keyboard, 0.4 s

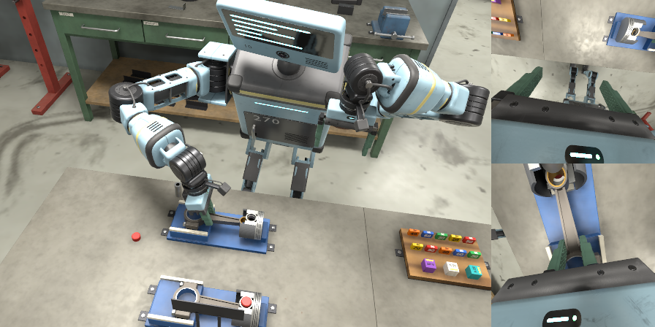R -62 865 667, 25 97 -4, -14 -1 -99, 26. L 276 623 721, 0 100 0, -97 0 24, 110. Base. Camera 1774, 3 70 72, 100 -5 0

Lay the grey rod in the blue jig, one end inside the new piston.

R> d10 s2 x25
